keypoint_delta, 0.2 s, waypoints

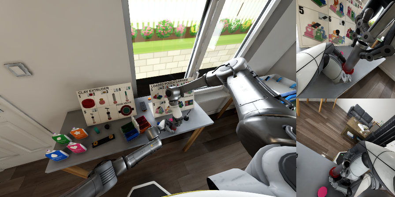R 209 641 416, 1 100 0, 25 0 -97, 23, tips 15 30 134, 26 68 135, 7 70 136, -11 45 62. L 203 728 419, 82 57 -3, -3 0 -100, 26, tips 13 -19 134, 17 -75 136, 7 -48 68, -11 -47 60. Camera 744, 0 69 72, 100 0 0

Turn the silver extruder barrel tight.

R501500499513500484481500513t500515496i499493498m500492498r500501498 L500500500500500515499499485t502480496i503520495m500500500r500500500
